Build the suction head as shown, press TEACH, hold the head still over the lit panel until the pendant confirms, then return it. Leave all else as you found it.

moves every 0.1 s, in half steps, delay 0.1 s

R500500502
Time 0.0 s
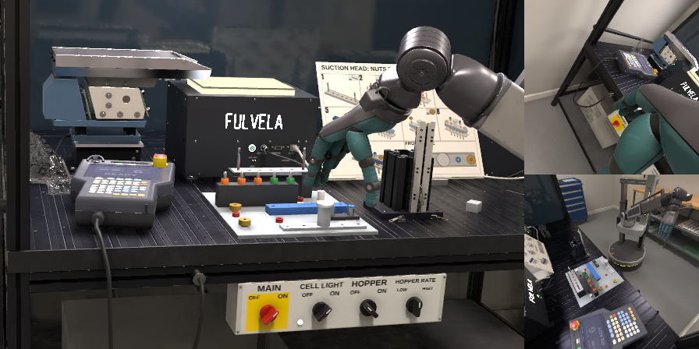C514 R531583559499600500431499572093t515490622i521603619m504605623r487605619l472601598e575545543

hold
hold
Re500498500
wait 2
Re500500500
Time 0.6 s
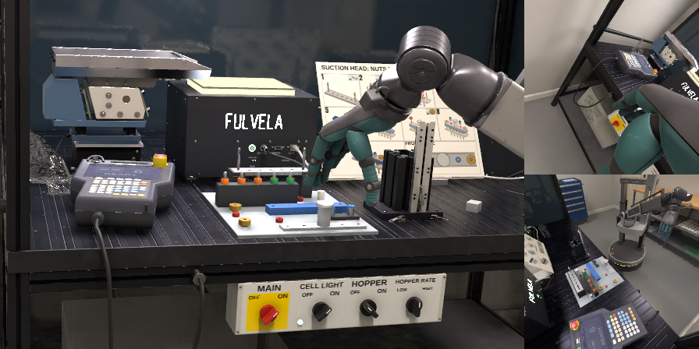C514 R531583559499600500431499572093t515490622i521603619m504605623r487605619l472601598e575544543

Re500498500
Re500498500
R499502504e500498498
Re500498500
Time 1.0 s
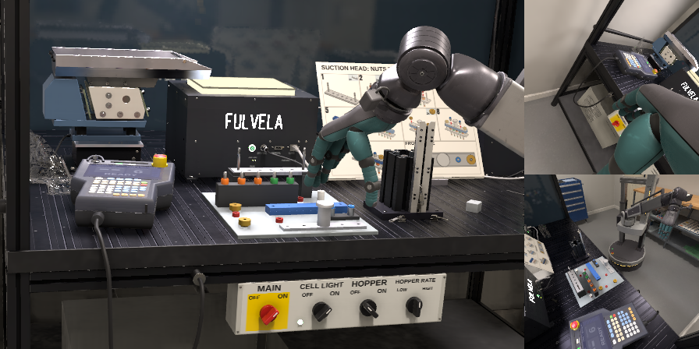C514 R531583559499600500431499572093t515490622i521603619m504605623r487605619l472601598e575544543

Re500498500
Re502496498
Re500498500
Re500496498
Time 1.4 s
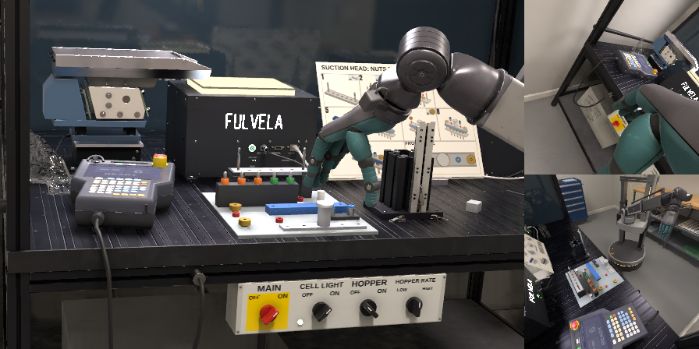C514 R531583559499600500431499572093t515490622i521603619m504605623r487605619l472601598e576543543

Re500496498
Re500496498
Re500496498
Re500496500
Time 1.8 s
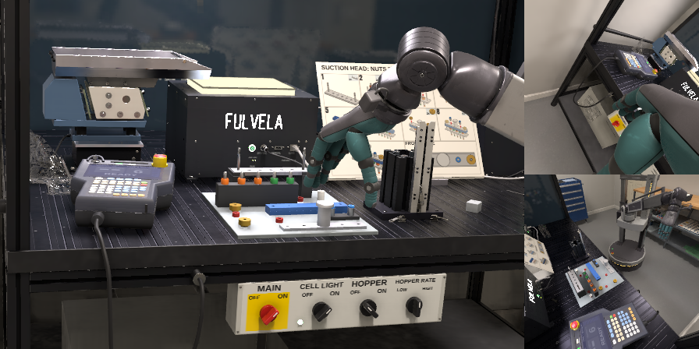C514 R531583559499600500431499572093t515490622i521603619m504605623r487605619l472601598e576543543

Re500496500
Re500496498
Re500494498
Re500496500
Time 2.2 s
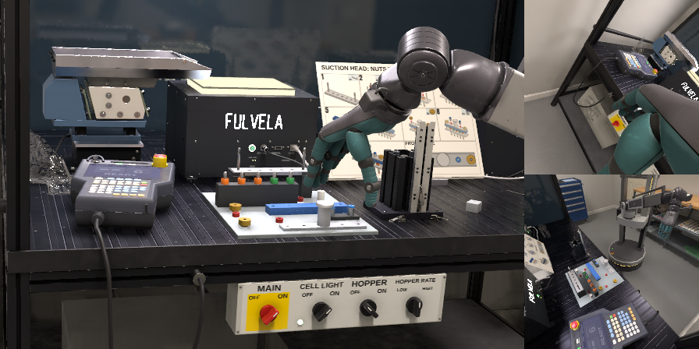C514 R531583559499600500431499572093t515490622i521603619m504605623r487605619l472601598e576541543

Re500494498
Re500496500
Re500494498
Re500494498
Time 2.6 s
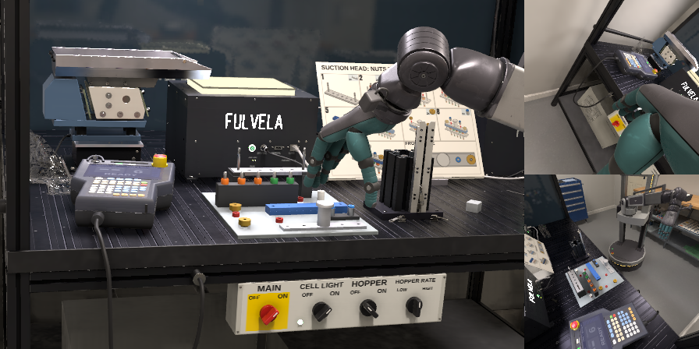C514 R531583559499600500431499572093t515490622i521603619m504605623r487605619l472601598e577540543

Re500494500
Re500494500
Re500494500
Re500494500
